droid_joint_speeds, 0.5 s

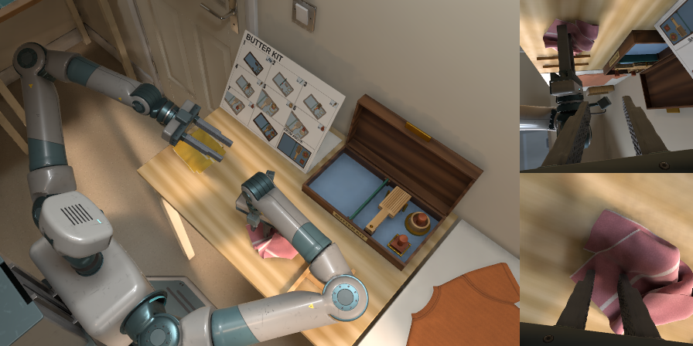R joints 101 39 -86 124 -76 94 -109, 473 -150 13, 0 0 -100, 26 -97 0, 33. L joints 134 52 -117 129 -52 14 -13, 511 32 222, 29 -88 -38, 95 31 0, 46. Torso joints 452. Base. Camera 98 -557 1259, 36 38 -85, 71 -71 -2

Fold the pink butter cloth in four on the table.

[0.00, 0.01, 0.00, 0.00, 0.00, 0.00, -0.01, 0.79, 0.00, 0.00, 0.00, 0.00, 0.00, 0.00, 0.00, 0.64, 0.000, 0.000, 0.000, 0.000]
